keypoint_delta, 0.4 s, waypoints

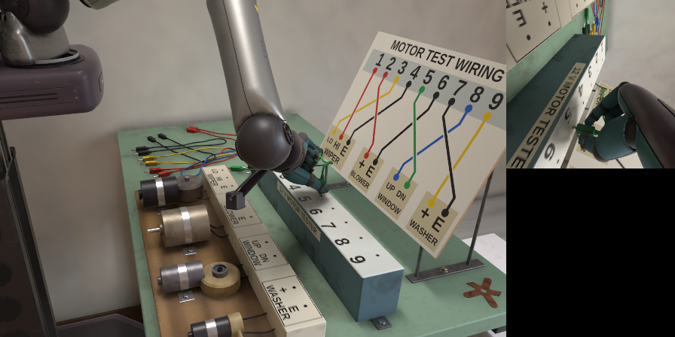R 122 378 730, 73 64 24, -31 0 95, 4, tips 15 34 124, 15 61 126, 6 45 62, -10 43 56, -22 42 51. Base. Camera 489, 0 43 90, 100 0 0

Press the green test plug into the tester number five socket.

R500479503502500495499500503t500498500i500501500m500499506r500498505l501498504 B500500500
